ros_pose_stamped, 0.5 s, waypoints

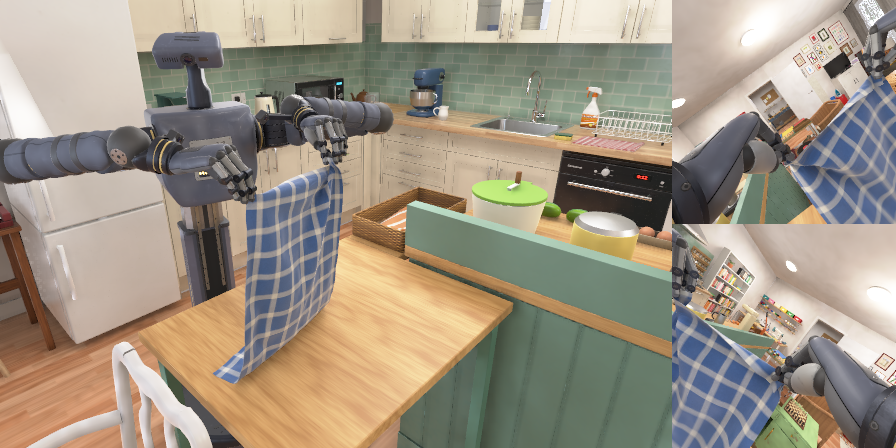R 663 -100 414, 40 49 -77, 53 56 64, 0, tips 15 51 123, 25 46 124, 2 52 127, -12 47 122, -27 49 109. L 548 136 414, 64 -4 -77, -77 -1 -64, 0, tips 9 -51 121, 20 -41 122, 4 -56 128, -13 -47 121, -28 -49 109. Base. Camera 1395 -362 679, -78 48 -40, 53 85 -2
right_pose: {position: {x: 0.6628, y: -0.1001, z: 0.4137}, orientation: {x: 0.342, y: 0.877, z: 0.322, w: 0.105}}
right_gripper: {position: 0.0000}
right_thumb: {thumb_x: 0.0153, thumb_y: 0.0515, thumb_z: 0.1226}
right_index: {index_x: 0.0255, index_y: 0.0457, index_z: 0.1242}
right_middle: {middle_x: 0.0016, middle_y: 0.0520, middle_z: 0.1266}
right_ring: {ring_x: -0.0123, ring_y: 0.0470, ring_z: 0.1218}
right_little: {little_x: -0.0272, little_y: 0.0491, little_z: 0.1094}
left_pose: {position: {x: 0.5482, y: 0.1360, z: 0.4142}, orientation: {x: -0.663, y: 0.667, z: -0.256, w: 0.225}}
left_gripper: {position: 0.0000}
left_thumb: {thumb_x: 0.0090, thumb_y: -0.0513, thumb_z: 0.1212}
left_index: {index_x: 0.0201, index_y: -0.0413, index_z: 0.1223}
left_middle: {middle_x: 0.0044, middle_y: -0.0560, middle_z: 0.1283}
left_ring: {ring_x: -0.0128, ring_y: -0.0467, ring_z: 0.1214}
left_little: {little_x: -0.0280, little_y: -0.0491, little_z: 0.1093}
base: {forward: 0.0000, left: 0.0000, turn_left: 0.000}

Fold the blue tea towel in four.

right_pose: {position: {x: 0.7025, y: -0.0809, z: 0.3693}, orientation: {x: 0.343, y: 0.871, z: 0.333, w: 0.110}}
right_thumb: {thumb_x: 0.0181, thumb_y: 0.0731, thumb_z: 0.1116}
right_index: {index_x: 0.0193, index_y: 0.0352, index_z: 0.1195}
right_middle: {middle_x: 0.0047, middle_y: 0.0417, middle_z: 0.1208}
right_ring: {ring_x: -0.0123, ring_y: 0.0475, ring_z: 0.1218}
right_little: {little_x: -0.0280, little_y: 0.0499, little_z: 0.1094}
left_pose: {position: {x: 0.5878, y: 0.1560, z: 0.3695}, orientation: {x: -0.659, y: 0.664, z: -0.265, w: 0.233}}
left_thumb: {thumb_x: 0.0178, thumb_y: -0.0718, thumb_z: 0.1107}
left_index: {index_x: 0.0187, index_y: -0.0328, index_z: 0.1175}
left_middle: {middle_x: 0.0047, middle_y: -0.0421, middle_z: 0.1214}
left_ring: {ring_x: -0.0128, ring_y: -0.0471, ring_z: 0.1216}
left_little: {little_x: -0.0279, little_y: -0.0498, little_z: 0.1093}
